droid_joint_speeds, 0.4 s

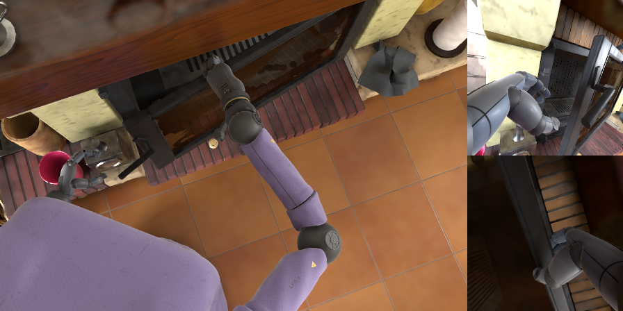R joints 79 26 -65 94 31 -39 3, 704 -28 574, 66 10 -75, 36 83 43, 22, tips 18 21 105, 26 58 106, 7 58 106. L joints -29 17 -11 138 -41 -21 103, 398 201 438, 64 -55 -53, -74 -61 -27, 41, tips 17 -12 105, 26 -69 107, 7 -69 107. Torso joints 149. Camera 299 -204 1615, 21 7 -98, 36 -93 1

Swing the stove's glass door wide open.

[0.07, 0.58, -0.12, 0.49, 0.41, 0.09, -0.19, 0.93, 0.000, 0.021, -0.009, 0.000, -0.013, -0.005, 0.000, -0.010, -0.002, 0.12, 0.02, -0.07, -0.08, 0.03, -0.05, -0.01, 0.50, 0.000, 0.000, 0.000, 0.000, 0.000, -0.004, 0.000, 0.000, 0.000, 0.000]
